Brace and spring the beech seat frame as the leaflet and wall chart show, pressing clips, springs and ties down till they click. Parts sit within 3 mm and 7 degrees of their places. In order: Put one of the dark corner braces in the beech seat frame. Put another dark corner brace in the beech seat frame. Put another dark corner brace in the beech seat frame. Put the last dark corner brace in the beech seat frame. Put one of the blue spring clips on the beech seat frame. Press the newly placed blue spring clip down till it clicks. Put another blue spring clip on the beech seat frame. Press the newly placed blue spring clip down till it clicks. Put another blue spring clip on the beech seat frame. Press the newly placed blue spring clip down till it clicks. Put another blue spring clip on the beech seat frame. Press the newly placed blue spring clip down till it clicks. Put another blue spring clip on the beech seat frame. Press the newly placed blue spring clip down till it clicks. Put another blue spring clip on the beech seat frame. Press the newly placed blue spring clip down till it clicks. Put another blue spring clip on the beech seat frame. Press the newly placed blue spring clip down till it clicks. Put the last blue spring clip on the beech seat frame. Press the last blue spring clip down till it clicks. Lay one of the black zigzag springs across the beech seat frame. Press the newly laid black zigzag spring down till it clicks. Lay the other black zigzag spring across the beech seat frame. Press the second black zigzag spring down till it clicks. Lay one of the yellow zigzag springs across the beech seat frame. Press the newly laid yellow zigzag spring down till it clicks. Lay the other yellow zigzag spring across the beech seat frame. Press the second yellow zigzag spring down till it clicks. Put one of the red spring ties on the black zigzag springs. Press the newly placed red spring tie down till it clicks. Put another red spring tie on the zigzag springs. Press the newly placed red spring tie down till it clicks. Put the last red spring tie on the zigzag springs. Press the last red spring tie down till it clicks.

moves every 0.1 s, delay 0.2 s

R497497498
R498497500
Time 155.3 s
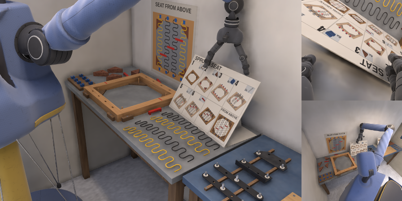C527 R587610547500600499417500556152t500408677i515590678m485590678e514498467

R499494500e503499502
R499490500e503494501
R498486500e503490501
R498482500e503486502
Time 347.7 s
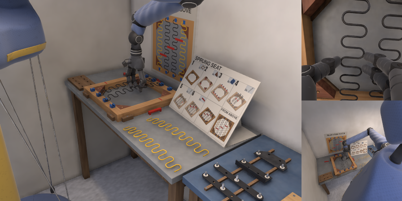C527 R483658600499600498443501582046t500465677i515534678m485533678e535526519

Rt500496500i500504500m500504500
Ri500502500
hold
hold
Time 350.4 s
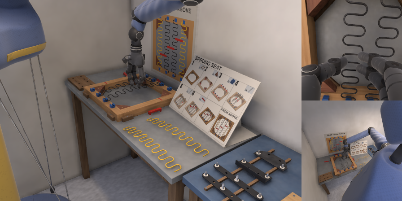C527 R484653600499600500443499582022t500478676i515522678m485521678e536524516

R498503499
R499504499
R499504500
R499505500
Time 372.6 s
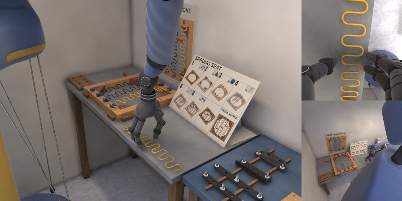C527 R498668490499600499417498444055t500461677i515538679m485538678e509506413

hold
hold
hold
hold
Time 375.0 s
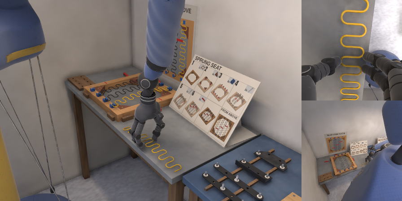C527 R498669490499600499417499444045t500466676i515533678m485533678e508505412

R495457508500497500500
R492457521500493500500
R489465533500489500500
R487478544499486500500
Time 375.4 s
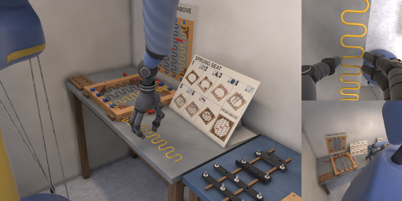C527 R497654492499600500419499441045t500466676i515533678m485533678e503502406

R485491550499485500500
R484497552499484500500
R483498552500483500500
R482498551500483500500
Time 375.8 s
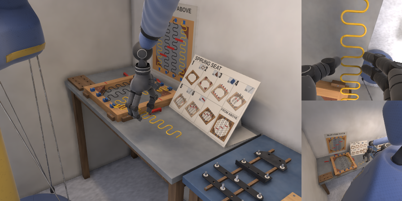C527 R493646509499600500431499428045t500466676i515533678m485533678e512506417

R481498550500484500500e528514559
R482498551500484500500e526510562
R484498551500484500500
R483498551500483500500
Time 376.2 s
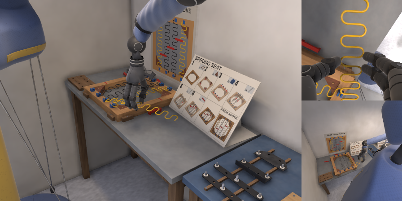C527 R485646534499600499453499412045t500466676i515533678m485533678e529515450

R483498550500483499500
R482498550501484499500
R482498550501484500500
R483498550500484500500e505503560
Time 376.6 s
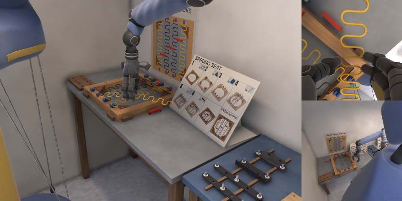C527 R480646553500600499474499403045t500466676i515533678m485533678e535519472

R483498550500484500500
R483497551500483500500
R482497550500483500500
R482498550501484499500
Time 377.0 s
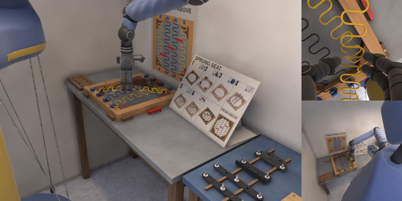C527 R472646578499600499502499400045t500466676i515533678m485533678e537522507

R483498550501484499500
R483498551501484500500e489492556
R483497551501484500500e487480559
R483497550501484499500
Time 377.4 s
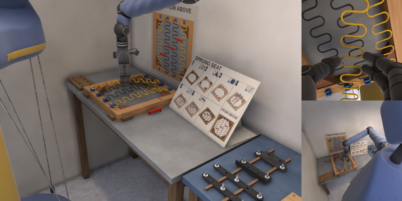C527 R465646600500600499527499404045t500466676i515533678m485533678e534522533

R483498548500484500500
R485504542500486500500
R488509534501489500500
R493515520501493500500
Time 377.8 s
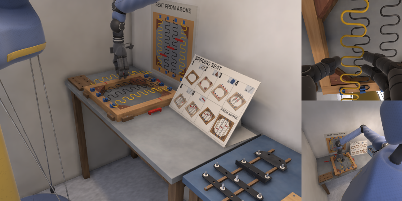C527 R459646622500600499549499413045t500466676i515532678m485533678e527519555

R496516508
R498511501
hold
hold
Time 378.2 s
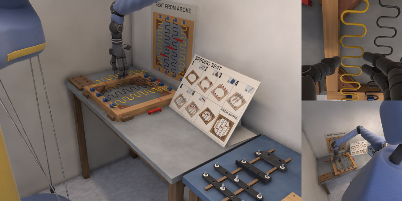C527 R457652630500600499556499417045t500466676i515533678m485533678e524522560

hold
R499499499
R499502499501500500500
R499504498502500500500
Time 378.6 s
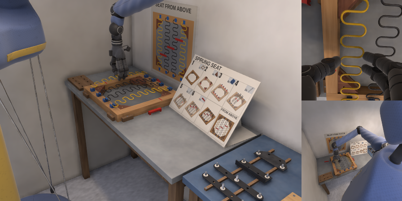C527 R457653630500600499556499417045t500466676i515533678m485533678e524523560

R499504498502500500500
R499503499
R499504499
R499504499e501502498
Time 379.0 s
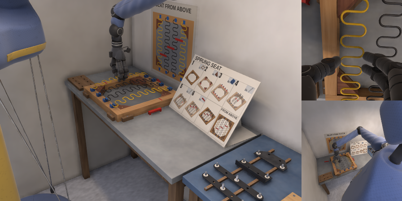C527 R457655629500600501556501417045t500466676i515533678m485533678e524525558

R499504499e501501498
Re501501498
R498499500
hold
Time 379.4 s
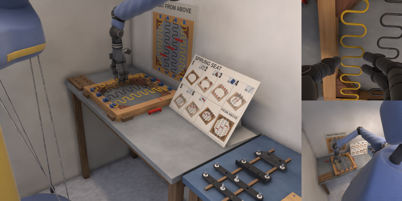C527 R457658629500600501556501417045t500466676i515532678m485533678e524525558

hold
Rt500507498i500495499m500494499
Rt500502500i500498500m500498500
Rt500499500i500501500m500501500
Rt500498500i500502500m500502500
Rt500497500i500504500m500504500
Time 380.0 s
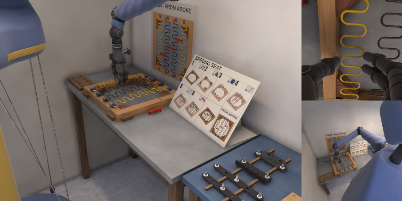C527 R457658629500600501556501417047t500464677i515533678m485534678e524525558

Rt500497500i500504500m500504500
hold
Ri500502500
Rt500499500
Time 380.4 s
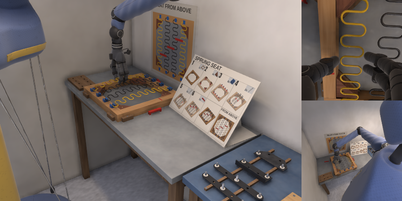C527 R457658629500600502556501417054t500461677i515538678m485538678e524525558

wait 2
R499495500
R498490501499500500500
R498487501498500500500
R499488501498500499500
hold
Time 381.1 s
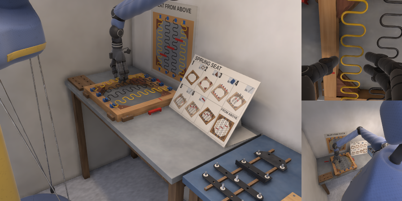C527 R457655629500600501556501417055t500461677i515538678m485538678e524524559

R498497500
hold
Rt500508500i500491500m500491500
Rt500512500i500488500m500488500
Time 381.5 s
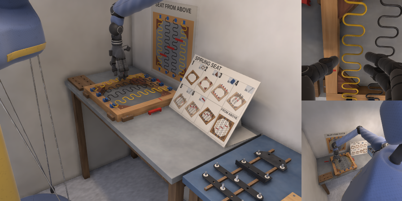C527 R457653629501600499556499417055t500460677i515538678m485538678e524522560

Rt500512500i500487500m500488500
Rt500501500i500498500m500499500
Rt500505499i500496499m500496499
Rt500501500i500499500m500499500
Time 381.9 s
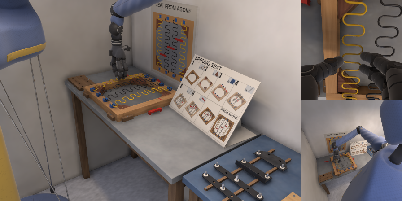C527 R457653630501600499556499417032t500472677i515526678m485527678e524523560

Rt500506499i500495499m500495499
Rt500507498i500494499m500494499
Rt500500501i500499500m500500501
Rt500502500i500498500m500498500
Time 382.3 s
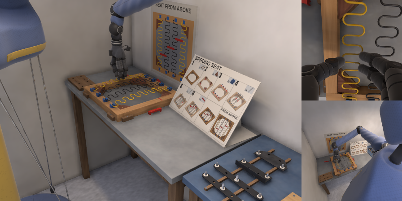C527 R457653629501600499556499417024t500476676i515523678m485523677e524523560

Rt500499501i500500501
Rt500503499i500498499m500497499
Rt500500501i500501500m500499500
Ri500501500
Rt500499501i500501501m500501501
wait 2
R499501500
R499503500
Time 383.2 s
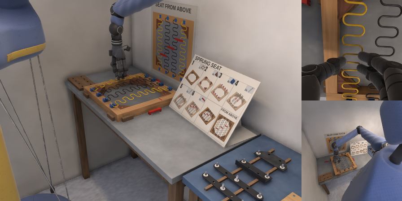C527 R457653629501600499556499417023t500477677i515522678m485522678e524523560

R498505500
R498505500
R498506500
R498507500
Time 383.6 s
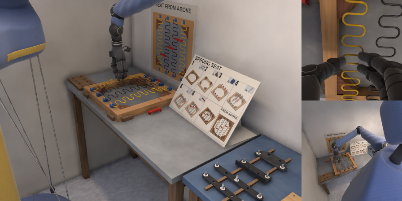C527 R457654629501600499556499417023t500477677i515522678m485523678e524523560

Rt500499500m500499500
hold
R498501500
R498496500t500499500
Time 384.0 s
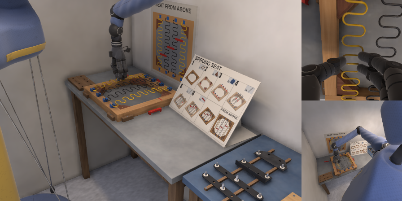C527 R457655629501600499556498417023t500477677i515522678m485523678e523524561

R498495500
hold
hold
hold
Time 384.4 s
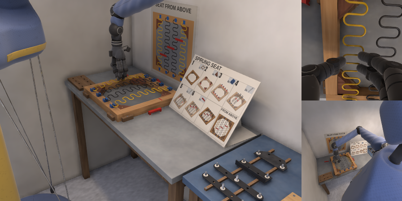C527 R457654630501600499556499417024t500476677i515522678m485522678e523523560

R500488500t500496500i500504500m500504500
R503478501t500488500i500513500m500513500
R513477506501501497500t500480500i500520500m500521500e503482498
R526484512501502494500t500476500i500525500m500525500
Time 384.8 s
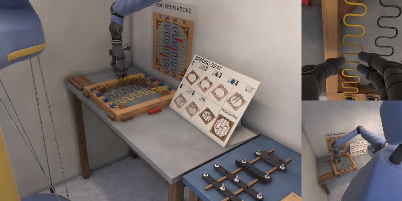C527 R457651630501600499556499417028t500474677i515524678m485524678e524522560

R541490519502503492500
R552496523503504489500
R557499525504505488500
R558499526505505488500
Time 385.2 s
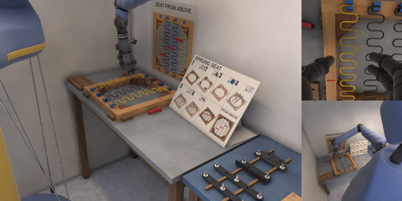C527 R471645636510600502553496415077t500450677i515549678m485549678e525516559

R558499526505505487500e499494504
R556500525505505487500
R552507524505504488500
R545516521505503490500
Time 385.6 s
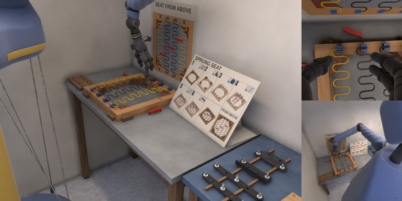C527 R501646649529596507545493411080t500448677i515551678m485551678e524513561

R531527514504502493500
R518533508503502495500
R507532503
R500524501
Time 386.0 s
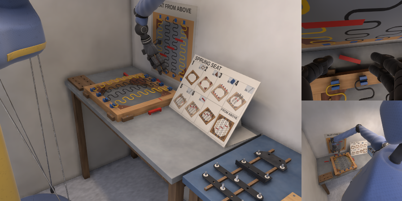C527 R516657655538592509540492409080t500448677i515551678m485551678e522519564

R498513500
hold
hold
hold
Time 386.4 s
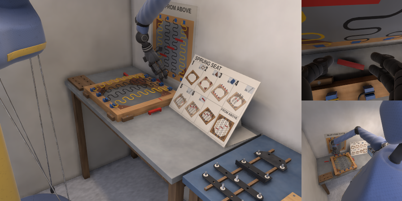C527 R517663656540591510540493409080t500448677i515551678m485551678e521524565

R498505500
R498510500
R498511500
R498510500501501499500
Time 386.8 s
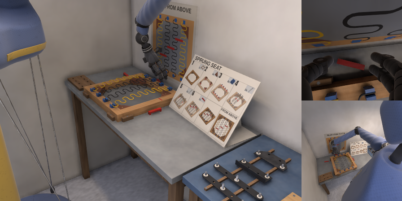C527 R517666656539591510540493409080t500448677i515551678m485551678e520526565

R498510499
R498508499500500500500
R499504500
hold
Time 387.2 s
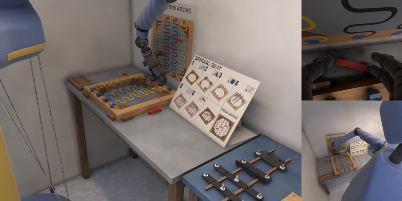C527 R516670656540591510539493408080t500448677i515551678m485551678e520528566

R498498500
Rt500504500i500496500m500496500
Rt500505500i500495500m500495500
Rt500505500i500495500m500495500
Rt500505500i500495500m500495500
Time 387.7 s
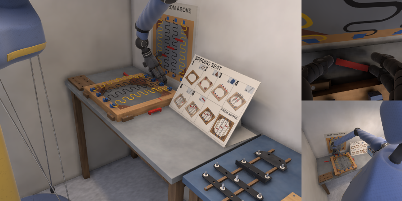C527 R516671656540591510539493408077t500450677i515549678m485549678e519529566

Rt500502500i500499500m500498500
Rt500505499i500497499m500496499
Rt500506499i500497499m500495499
hold
Rt500506500i500497500m500493500
Ri500497500
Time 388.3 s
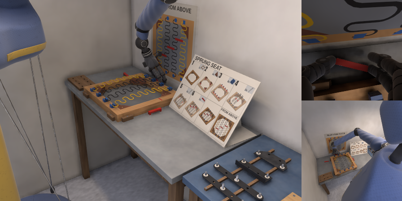C527 R516671656540591510539493408067t500455676i515542677m485546678e519529566

Rm500492499
R499497500t500506499i500498500m500491499e499498503
R499489500
R498477499
R498462497
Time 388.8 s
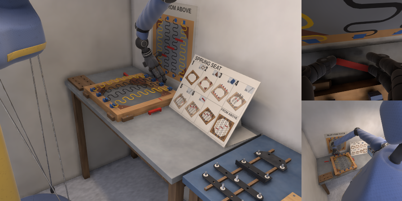C527 R516670656540591510539493408065t500456677i515540678m485546678e520527566

R496449495500499500500
R488448486500497500500
R478455475499495500500t500505499m500493499
R468470462499492500500e513481476
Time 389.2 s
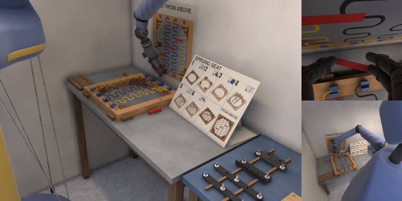C527 R515653655540591512541494409065t500456677i515539678m485546678e523519563

R460485453499490500500e512491474
R457496449499489500500m500491499e510499475
R457500448499489500500e510502476
R456501447499489500500e508505478
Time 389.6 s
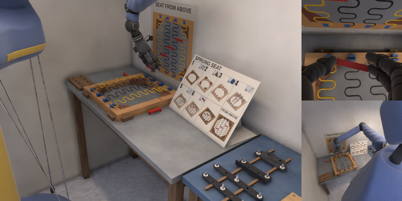C527 R501643638538591517552494415065t500456676i515539678m485547678e528511552

R457501450499489500500e506506482
R461503455499490500500e505508485
R468507464499492500500e502511490
R481513479499495500500
